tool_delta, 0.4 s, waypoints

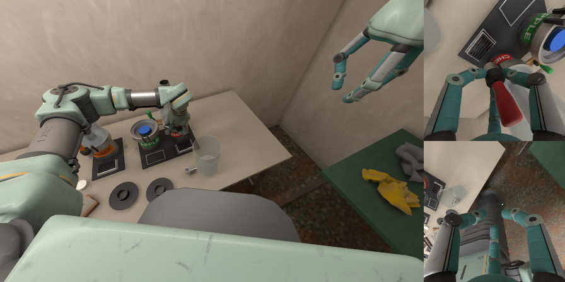R 286 174 256, 0 100 0, 50 0 -87, 32, tips 0 -24 147, 21 12 146, -21 12 146. L -161 521 461, -21 95 25, -97 -17 -18, 30, tips 0 24 146, 20 -13 146, -19 -11 146. Base. Camera 1526, 0 81 59, 100 0 0

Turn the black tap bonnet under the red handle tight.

R500500500500500500499i500500500m501501499 L500502500527484592485t500487496i485512492m515508492 B500500501
